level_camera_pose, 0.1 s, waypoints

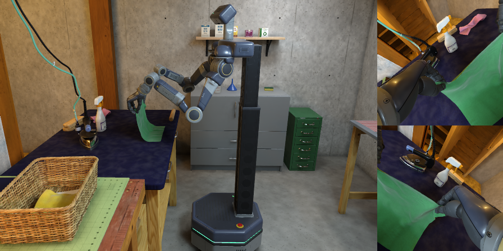R -301 467 1900, -1 99 -15, -99 -3 -14, 0, tips 15 44 125, 22 55 127, 4 51 127, -12 47 122, -28 49 109. L -309 466 1663, 0 99 15, 98 3 -21, 0, tips 16 -40 125, 22 -51 126, 5 -48 126, -12 -47 122, -27 -49 110. Base. Camera 1511, 0 32 95, 100 0 0
R425617725499599485401497486000t500500500i500500500m500500500r500500500l500500500 L423617666500599515598503479000t500500500i500500500m500500500r500500500l500500500 B500500500

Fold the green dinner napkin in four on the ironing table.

R412625725501599486401499486000t502519494i499488495m500495497r500501500 L411625665501599514598502479000t500484494i498510496m500506497l500499500
